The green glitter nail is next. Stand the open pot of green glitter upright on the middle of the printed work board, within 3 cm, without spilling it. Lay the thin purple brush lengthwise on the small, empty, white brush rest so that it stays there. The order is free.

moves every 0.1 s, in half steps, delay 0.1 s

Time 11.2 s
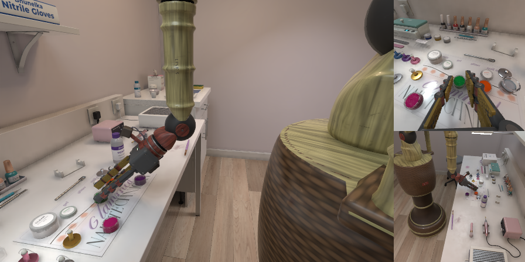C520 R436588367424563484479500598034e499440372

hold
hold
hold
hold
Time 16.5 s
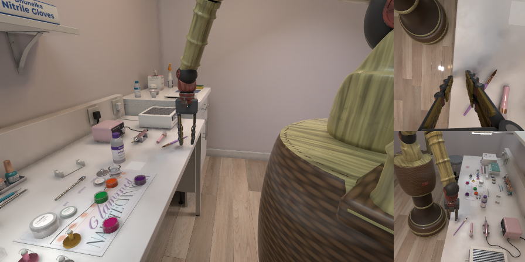C520 R490587455500599490400500505034e524432408

R477482524500532500500
R477490524500534500500
R477492524501534502500
R477494524501534502500
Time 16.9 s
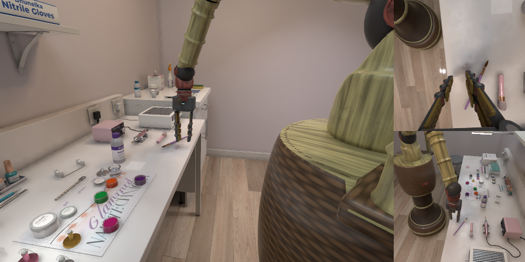C520 R486584458498599490402501521034e523434408

R478496521501534502500
R476498522500534500500
R475498524500534500500
R474500527501532502500
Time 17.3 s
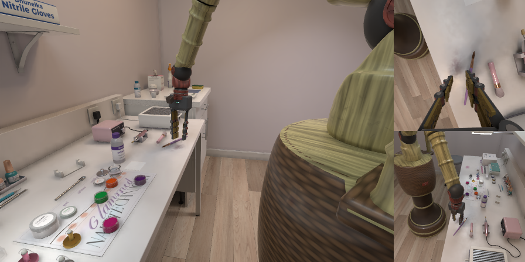C520 R480584464496599491412500547034e522436409

R479508523501522502500
R485512516501512502500
R492510507
hold
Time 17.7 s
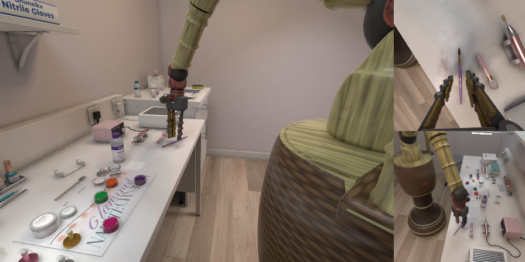C520 R476586468494599492420500560034e520441411

hold
hold
hold
R502498499500500500496
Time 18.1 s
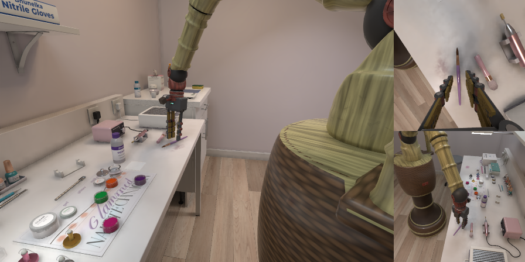C520 R475587469494599492421500561034e520442411

R504502499
R504506500500500500492
R506508500
R504508500500498500500
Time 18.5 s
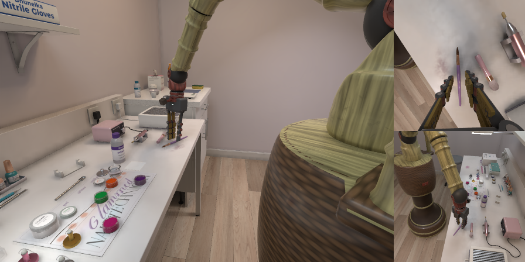C520 R475588469494599492421500561028e520442412

R504508499
R502506499
R502506499
R502506499
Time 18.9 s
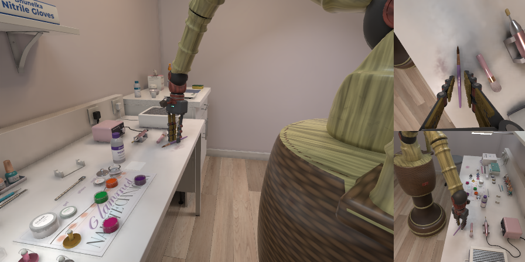C520 R476590469494599492420500561026e520444412

R503506497
R504496499
hold
R502496499
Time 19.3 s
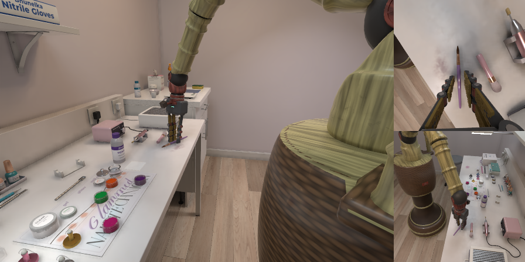C520 R476591469494599492420500561026e520445413

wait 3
R501496497500500500482
R501498497
hold
R504498499
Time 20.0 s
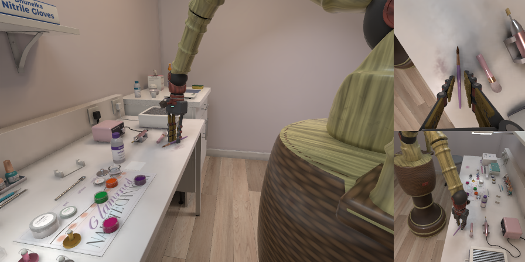C520 R476591469494599492420500561026e519445412

hold
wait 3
R502496499500500500497
hold
R502492499
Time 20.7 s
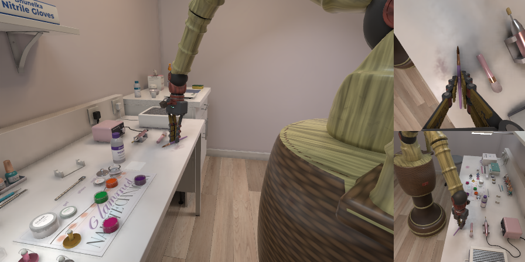C520 R476591469494599492420500561010e519445413

R497470499
R488446496501500502500
R464424490501498504500
R440422482501498504500
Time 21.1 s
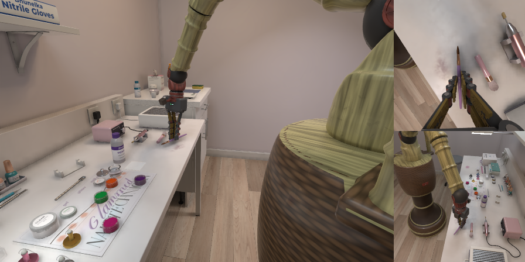C520 R474586469494599492420500561010e520441411

R411434480505496507500
R395458477508494510500
R388478474509492512500
R387490472509492514500
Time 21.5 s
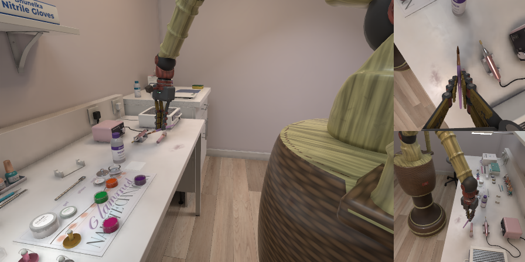C520 R461574466490599494419496559010e515435404

R387494468508490516500
R393496459509490518500
R396498450511490517500
R400500439511490517500
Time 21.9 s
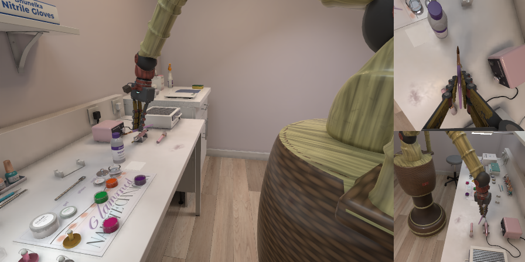C520 R435573459480598500416483552010e506438398

R407500428510490520500
R416500418510490520500
R426500410509490518500
R432496404509490518500
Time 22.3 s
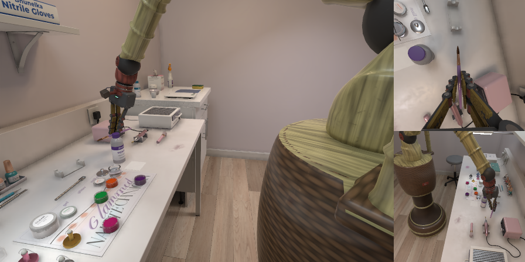C520 R415574445469595505416470545010e499438389

R440500398506492517500
R446502396506492517500
R451508397505492513500
R454514400504494511500
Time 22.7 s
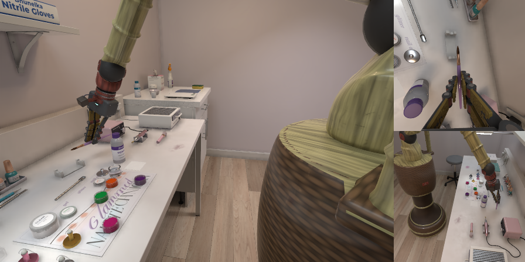C520 R402574425458590508417458538010e493435378

R459524413501496508500
R470532430
R482534458
R492530479
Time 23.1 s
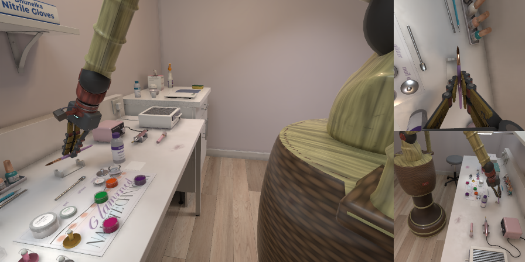C520 R393578409453588509418453534010e488439369

R500516494
hold
hold
R506496498
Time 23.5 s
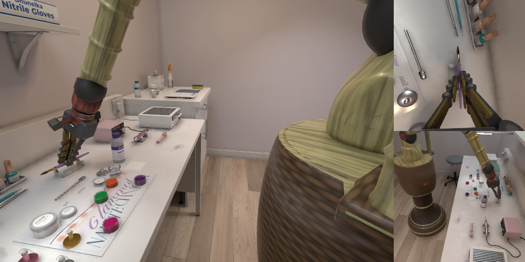C520 R391584405453588508419453534010e487442368

hold
R504500500
R507502502
R509504501
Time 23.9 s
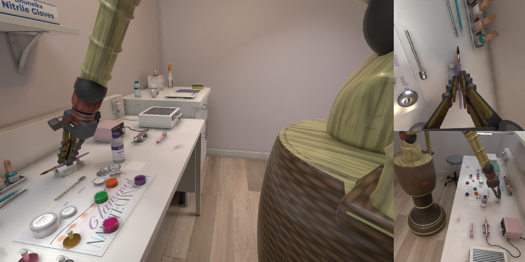C520 R391584404453588508419453534010e487442368

R509504501
R507504502
R504504500
R504506499
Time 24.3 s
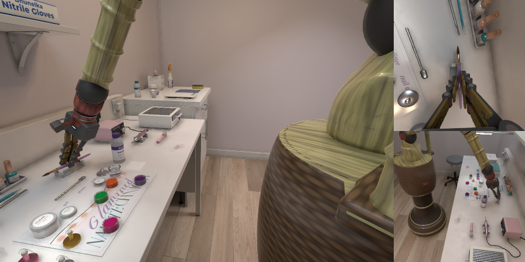C520 R392586405453588508419453534010e487444369

R504506499
R506506498
R504506500
R504506500
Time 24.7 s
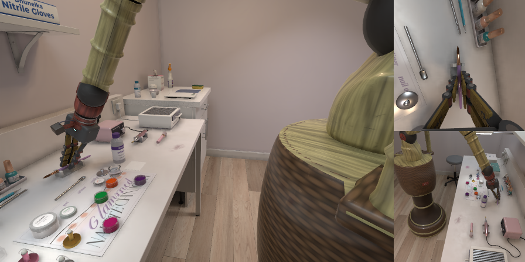C520 R392588405453588508419453534010e486445369

R504496499
hold
hold
R506496500
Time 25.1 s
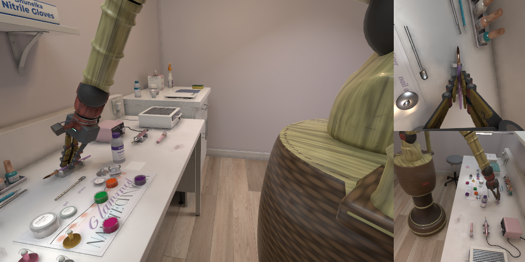C520 R392588405453588508419453534010e486445369

hold
hold
R504496499500500500509
hold
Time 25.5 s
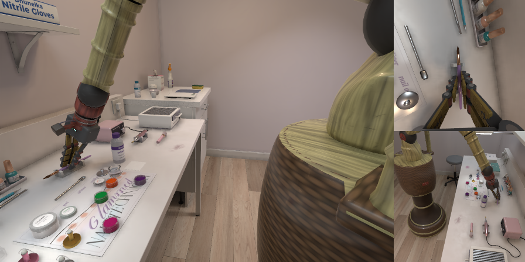C520 R392588405453588508419453534010e487445369

hold
hold
hold
R504496500
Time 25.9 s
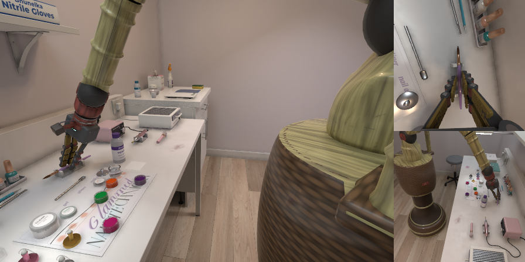C520 R392588405453588508418453534018e486445369

R506490500501500502540
R512468498503502501540
R518444496507504502540
R521424494518510504540
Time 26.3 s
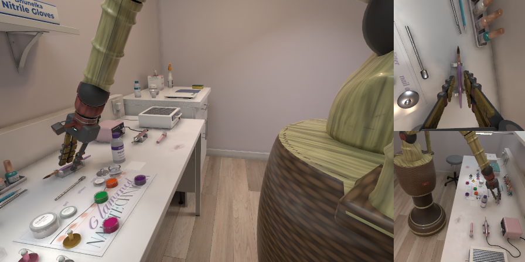C520 R393586405453588509419453534029e487443368

R527424492528516507540
R526428490533518509540
R529436491535518508540
R533438490536518506540
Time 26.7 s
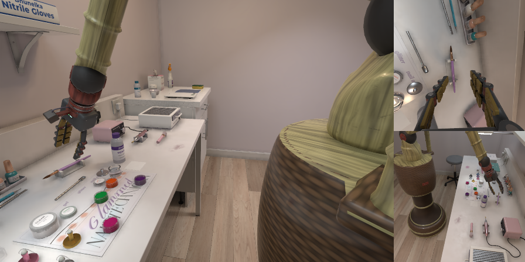C520 R395573404451584525423445533059e489428361

R533436490534518506540
R530442489528516507540
R522454492520512503540
R513474495511506500533
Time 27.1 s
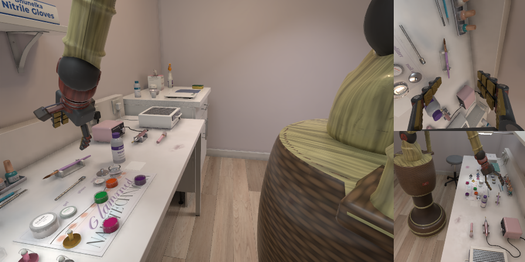C520 R401559402451571551431433527100e490420350

R504488499504502500500
hold
R504498500
hold
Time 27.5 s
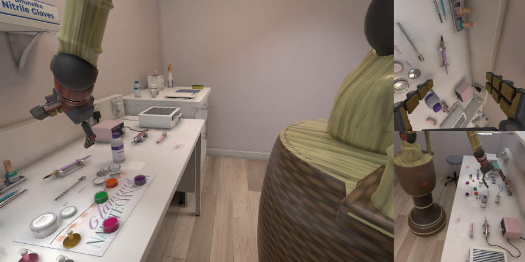C520 R402556401452568555432431526132e490419348

hold
hold
R502496499
hold
hold
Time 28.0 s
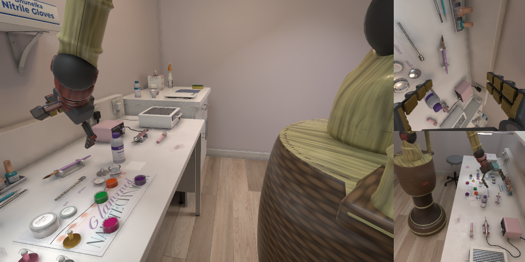C520 R403556401452568556432431526132e490419348

hold
hold
hold
hold
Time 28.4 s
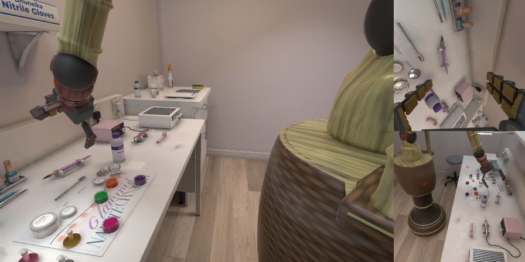C520 R402556401452568556432431526132e490419348

hold
hold
hold
hold
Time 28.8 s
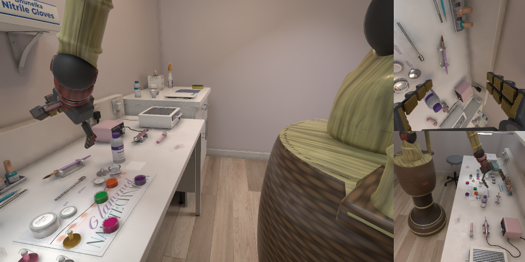C520 R402556401452568556432431526132e490419348

done
